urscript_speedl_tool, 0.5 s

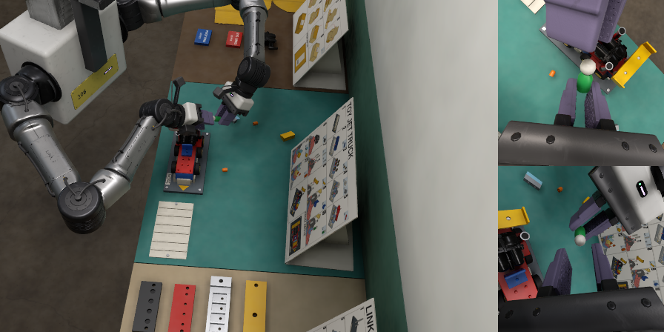R -67 1193 1134, 70 57 42, 68 -71 -17, 30. L -15 1227 1177, -49 82 -29, -52 0 86, 15. Base. Camera 2194, 4 78 63, 100 -5 0

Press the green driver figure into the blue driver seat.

speedl(in_tool([0.000, 0.000, 0.041, 0.00, 0.03, 0.01]), a=5) # right
rq_move(174) # right
speedl(in_tool([-0.001, 0.000, 0.000, 0.00, 0.01, 0.00]), a=5) # left
rq_move(237) # left
set_base([0.000, 0.000, 0.000])
